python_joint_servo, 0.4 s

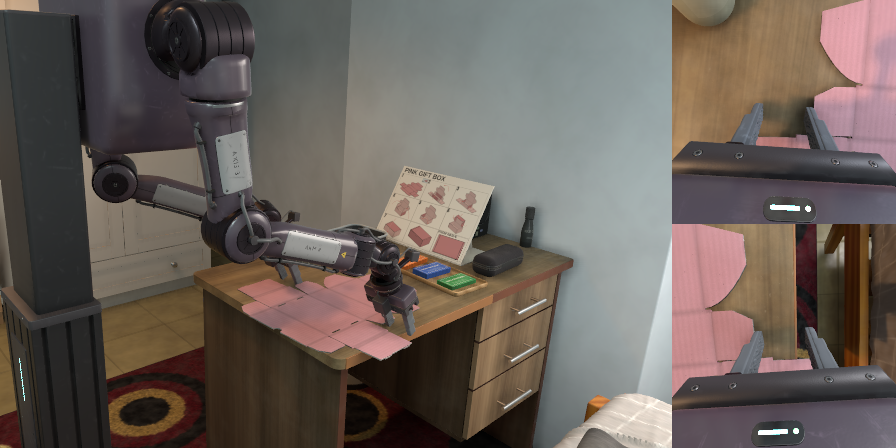R joints 5 -2 3 70 -1 -49 -5, 552 -225 16, 43 2 -90, 5 -100 0, 50. L joints 4 6 -23 73 8 -51 21, 528 144 16, 44 3 -90, 6 -100 0, 50. Torso joints 850. Base. Camera -387 -986 610, 66 69 -29, 73 -68 4
right.servo_j([0.086, -0.027, 0.048, 1.223, -0.017, -0.858, -0.092])
right.gripper.move(0.050)
left.servo_j([0.074, 0.103, -0.403, 1.273, 0.133, -0.890, 0.360])
left.gripper.move(0.050)
torso.move(0.850)
base.move(0.000, 0.000, 0.000)

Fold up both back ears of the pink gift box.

right.servo_j([0.062, -0.038, 0.011, 1.311, 0.014, -0.921, -0.088])
left.servo_j([0.072, 0.101, -0.431, 1.337, 0.163, -0.953, 0.355])
